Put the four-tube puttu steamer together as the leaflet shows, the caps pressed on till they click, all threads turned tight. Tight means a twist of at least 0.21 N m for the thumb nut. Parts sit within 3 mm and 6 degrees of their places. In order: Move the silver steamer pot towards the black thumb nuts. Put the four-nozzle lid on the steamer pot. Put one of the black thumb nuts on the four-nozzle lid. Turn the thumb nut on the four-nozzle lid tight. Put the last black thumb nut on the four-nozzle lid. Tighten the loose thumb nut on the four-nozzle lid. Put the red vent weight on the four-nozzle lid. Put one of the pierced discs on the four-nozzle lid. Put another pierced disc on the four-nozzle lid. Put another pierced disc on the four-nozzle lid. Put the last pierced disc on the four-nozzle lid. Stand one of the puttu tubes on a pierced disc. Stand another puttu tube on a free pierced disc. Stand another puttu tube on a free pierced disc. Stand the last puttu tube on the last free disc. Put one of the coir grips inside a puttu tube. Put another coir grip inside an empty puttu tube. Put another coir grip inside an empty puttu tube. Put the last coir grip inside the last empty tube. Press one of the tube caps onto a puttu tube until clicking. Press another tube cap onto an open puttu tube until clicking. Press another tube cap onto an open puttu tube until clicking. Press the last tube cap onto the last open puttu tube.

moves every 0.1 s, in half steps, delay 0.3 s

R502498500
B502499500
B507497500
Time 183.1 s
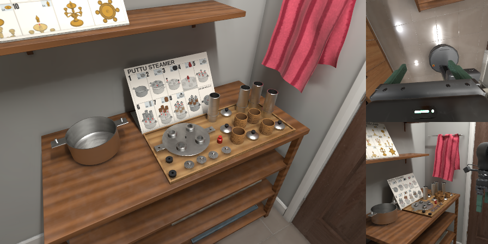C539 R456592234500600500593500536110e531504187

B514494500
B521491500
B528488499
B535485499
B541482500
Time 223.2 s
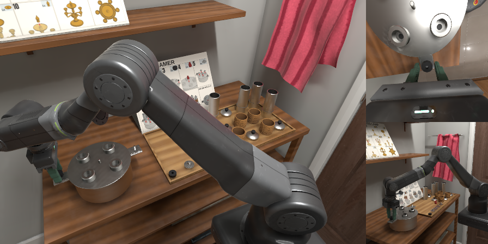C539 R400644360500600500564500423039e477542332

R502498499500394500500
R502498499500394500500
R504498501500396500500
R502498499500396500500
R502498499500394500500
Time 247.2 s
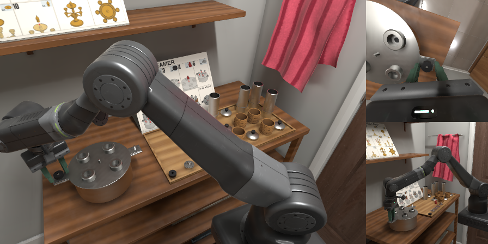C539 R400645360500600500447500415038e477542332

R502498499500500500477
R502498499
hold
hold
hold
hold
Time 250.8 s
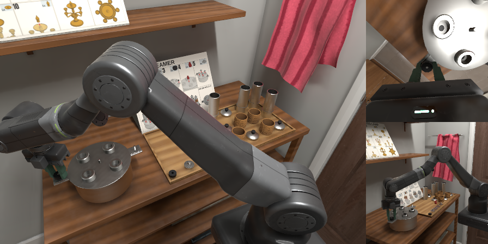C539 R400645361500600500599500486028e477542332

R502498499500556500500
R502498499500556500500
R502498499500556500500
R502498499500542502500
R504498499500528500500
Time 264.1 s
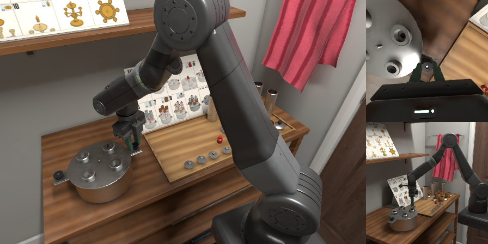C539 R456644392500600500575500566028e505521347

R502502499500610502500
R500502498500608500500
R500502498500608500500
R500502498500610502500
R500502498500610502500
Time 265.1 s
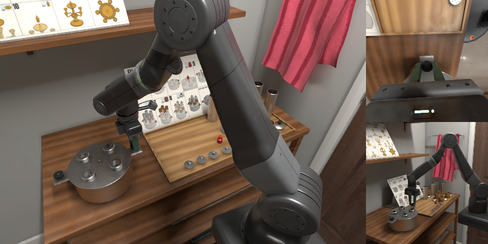C539 R456644392500600500522500403028e505521347

hold
hold
hold
R502498499
hold
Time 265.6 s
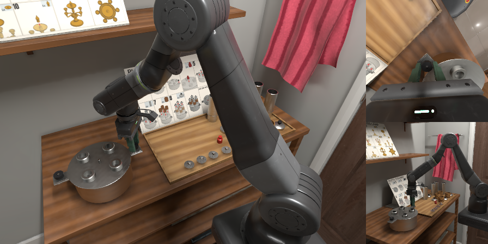C539 R455644392500600500484500401038e505521347

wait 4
R504498499
hold
hold
hold
R502498499500456500500
R504498499500412500500
R504498501500396502500
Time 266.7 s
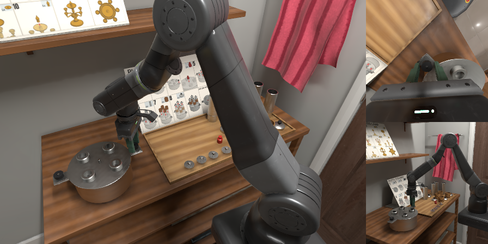C539 R456644392500600500484500401038e505521347

R502498500500394502500
R502498499500394500500
R502500499502394500500
R502500499500396500500
R502498499500396500500
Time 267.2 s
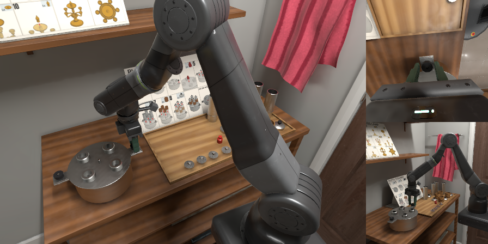C539 R456644392500600500563500422038e505521347

R502498500500394500500
R502498499500394500500
R502498499500394500500
R502498499500394500500
R502498500500396500500
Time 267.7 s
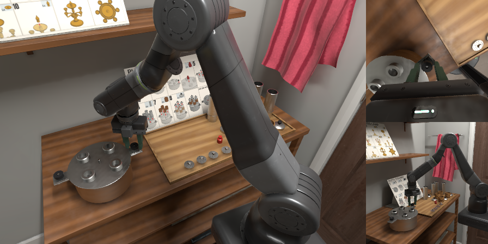C539 R456644392500600500598500522038e505521347

R502498500500396500500
R504498499500394500500
R504498499502394500500
R502498499502396500500
R502498499500396500500
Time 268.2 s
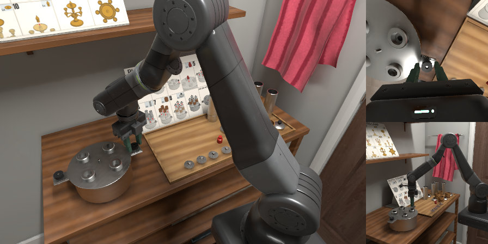C539 R456644392500600500543500590038e505521347

R502498499500394500500
R502498499500394500500
R502498499500394500500
R502500500500396500500
R502500500500396500500
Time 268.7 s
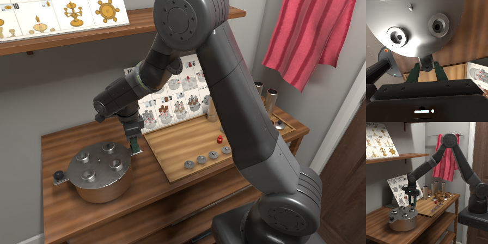C539 R456644392500600500446500584038e505521347

R502498499502394500500
R504498499502394500500
R504498499500394500500
R502498500500396500500
R502498499500402500500
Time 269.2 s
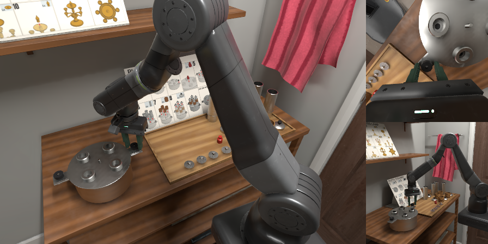C539 R456644392500600501400500499038e505521347

R502498499500440500500
R502498499500480500500
hold
R502498499500500500477
hold
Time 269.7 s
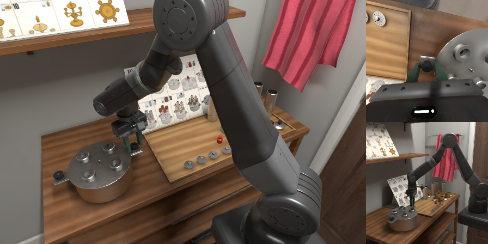C539 R456644392500600500429500430038e505521347

hold
hold
hold
hold
R502498500500508502500
R502498500500546502500
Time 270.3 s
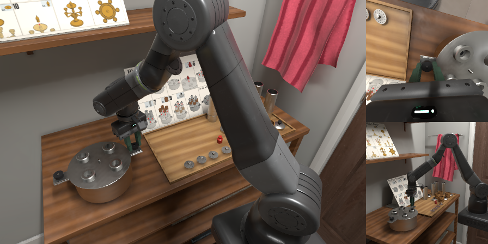C539 R456644392500600500429500430028e505521347

R502498500500584500500
R502498499500602500500
R502498499500606500500
R502498499500606500500
R502498500500604500500
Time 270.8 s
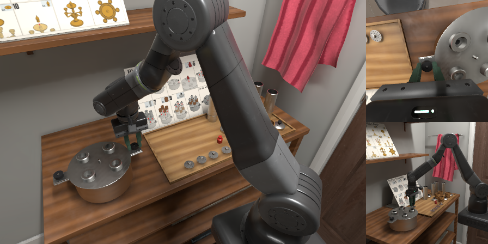C539 R456644392500600500403500476028e505521347

R502498500500604500500
R502498500502606500500
R502498499502606500500
R502498499500606502500
R502498500500606502500
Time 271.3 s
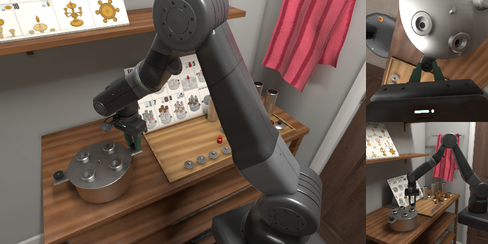C539 R456644392500600500435500576028e505521347

R502498500500606500500
R502498500500606500500
R502498499502606500500
R502498499502606500500
R502498499500604500500
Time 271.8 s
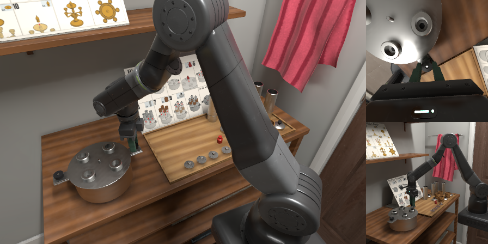C539 R456644392500600500531500595028e505521347

R502498500500604500500
R502498500502606500500
R502498500502606500500
R502498499500606500500
R502498499500606500500
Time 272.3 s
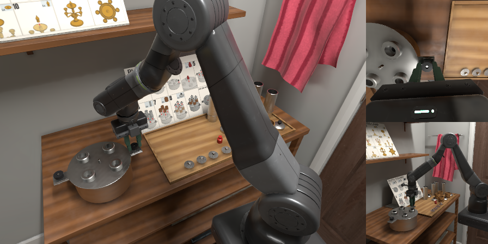C539 R456644392500600500597500525028e505521347

R502498499500606500500
R502498499500606500500
R502498499500606500500
R502498500500604500500
R502498500500604500500
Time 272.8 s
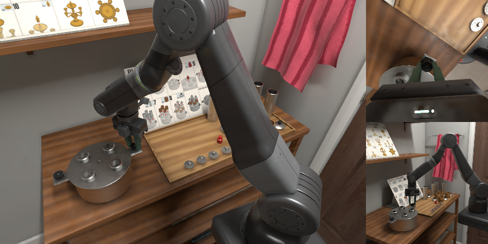C539 R456644392500600500572500431028e505521347

R502498499500606500500
R502498499500600500510
R502498499500562500500
hold
hold
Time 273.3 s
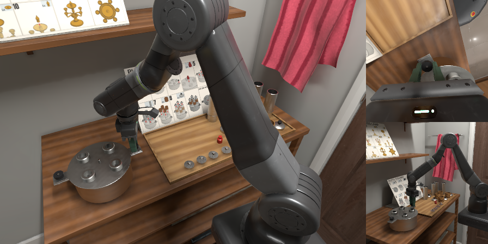C539 R456644392500600500487500401030e505521347

hold
hold
R504498501500456500500
R504498501500410500500
R502500499500396500500
R502500499500396500500
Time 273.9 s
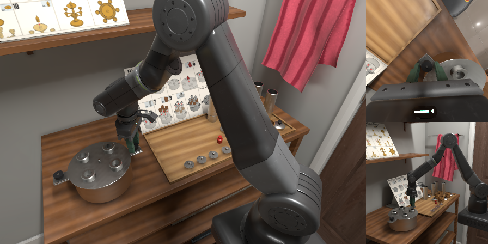C539 R456644392500600500497500400038e505521347

R502498499500394500500
R502498499500394500500
R502498499500394500500
R502498499500394500500
R502498500500396500500
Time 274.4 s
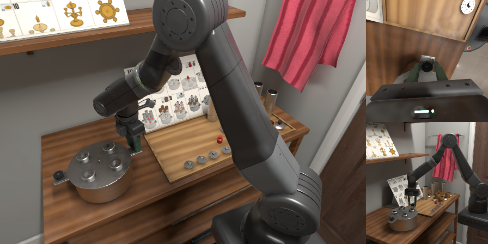C539 R456644392500600500588500452038e505521347

R502498500500396500500
R504498499500394500500
R504498499500394500500
R502498499500396500500
R502498499500396500500
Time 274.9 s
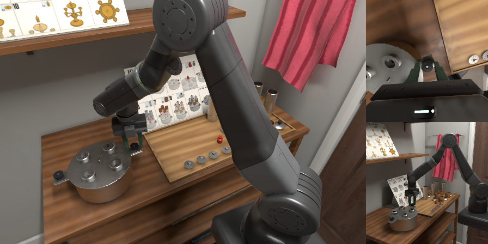C539 R456644392500600500592500540038e505521347

R502498499500394500500
R502498500500394500500
R502498500500394500500
R502498499500394500500
R502498499500396500500
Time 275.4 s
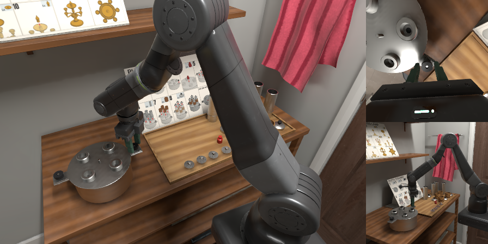C539 R456644392500600500515500599038e505521347

R502498499502396500500
R504498499502394500500
R504498499500394500500
R502498500500396500500
R502500500500396500500
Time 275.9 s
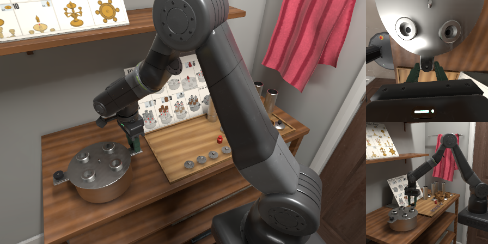C539 R456644392500600500418500557038e505521347

R502498499500394500500
R502498499500394500500
R502498499500394500500
R502498499500402500500
R502498499500440500500
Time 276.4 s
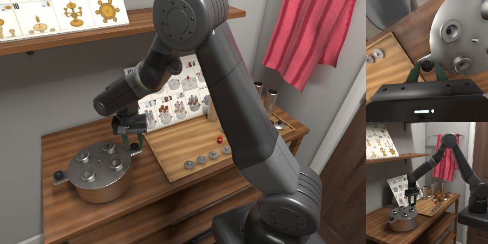C539 R456644392500600500404500470038e505521347

hold
R502498499500498502500
R502498500500500502477
R504498501
hold
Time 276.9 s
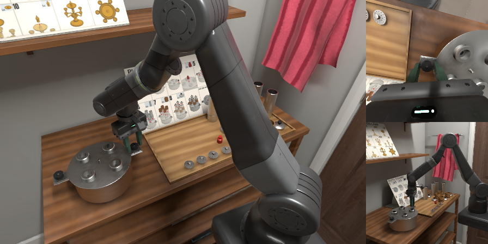C539 R456644392500600500428500430038e505521347

hold
R504498499500508500500
R504498499500544500500
R502500499500584500500
R502500499500602500500
